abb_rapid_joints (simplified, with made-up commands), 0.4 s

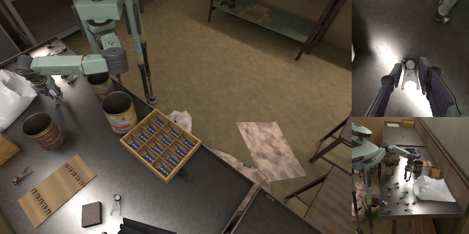R joints -27 106 83 117 61 87 76, 531 -247 35, -20 -5 -98, -24 97 0, 33. Torso joints 609. Base. Camera 1240 362 840, -57 1 -82, 3 100 -1
MoveAbsJ [-26.9,105.8,82.6,116.6,61.2,86.6,75.8], v10, fine, tool0;
g_MoveTo 33.0;
Set_torso [608.5];
Set_base [0.0,0.0,0.0];

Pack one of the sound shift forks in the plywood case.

MoveAbsJ [-26.9,105.7,82.7,116.7,61.4,86.4,75.7], v10, fine, tool0;
g_MoveTo 9.0;
Set_base [-0.1,0.0,0.0];
